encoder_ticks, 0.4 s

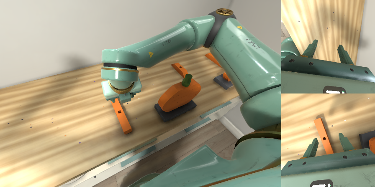R joints 108 30 -94 128 -143 111 71, 443 -89 121, 35 -3 -94, -13 -99 -1, 64. L joints 125 66 -84 121 137 -122 -17, 470 301 270, 33 2 -94, 86 -42 29, 63. Torso joints 232. Base. Camera 181 -34 460, 56 -28 -78, -45 -89 0
3280,2386,977,3510,421,3309,2853,64,3468,2799,1097,3429,3604,663,1855,63,232,0,0,2048

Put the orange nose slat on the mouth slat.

3249,2294,963,3506,411,3302,2865,64,3472,2801,1087,3424,3598,652,1883,63,232,0,0,2048
